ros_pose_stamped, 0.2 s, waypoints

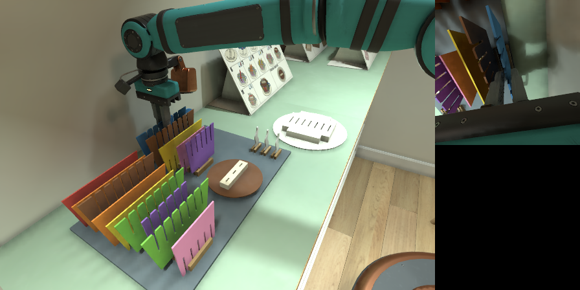R 864 -97 113, 0 0 -100, 97 -24 -1, 14. Camera 502 420 462, 31 -76 -57, -94 -34 -5
pose: {position: {x: 0.8636, y: -0.0975, z: 0.1133}, orientation: {x: -0.788, y: -0.616, z: 0.001, w: 0.003}}
gripper: {position: 0.0136}

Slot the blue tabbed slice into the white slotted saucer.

pose: {position: {x: 0.8635, y: -0.0976, z: 0.1124}, orientation: {x: -0.788, y: -0.616, z: -0.001, w: 0.000}}
gripper: {position: 0.0000}
